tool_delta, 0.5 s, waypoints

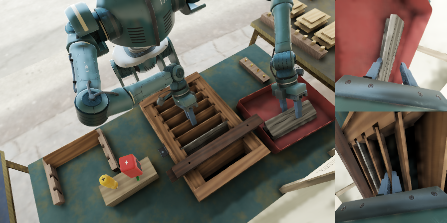R 43 696 344, 32 79 -53, -41 62 67, 7. L 425 694 365, 28 75 -60, 33 -67 -67, 51. Base. Camera 743, -7 87 49, 100 8 0

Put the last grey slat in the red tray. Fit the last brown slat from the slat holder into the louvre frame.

R500500500500501500512 L500500500500500500500 B500500500
